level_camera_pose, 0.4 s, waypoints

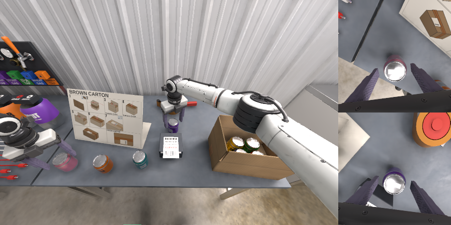R 26 519 424, 0 100 0, 89 0 46, 90. L -496 519 205, 0 100 0, 79 0 61, 90. Base. Head 0 46. Camera 1363, 0 72 70, 100 0 0
R506630356500600500589500546090 L376630301500600500579500561090 B500500500 E500500

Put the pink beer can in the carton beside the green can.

R506630356500600500589500546062 L376630301500600500579500561060
